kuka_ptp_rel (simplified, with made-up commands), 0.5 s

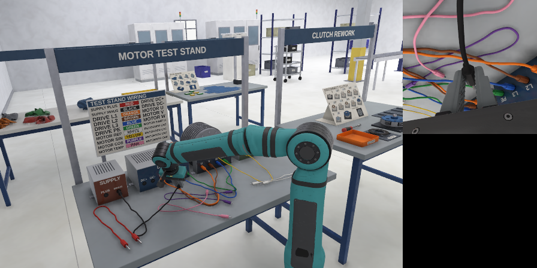R joints -32 -5 112 -31 71 89, 587 197 101, 32 -37 -87, 74 67 -1, 15. Base. Camera -438 643 735, 82 -46 -33, -51 -86 -5

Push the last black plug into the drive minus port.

PTP_REL {A1 3.68, A2 3.22, A3 -2.72, A4 7.03, A5 -15.21, A6 -31.99}
GRIP(0.5)
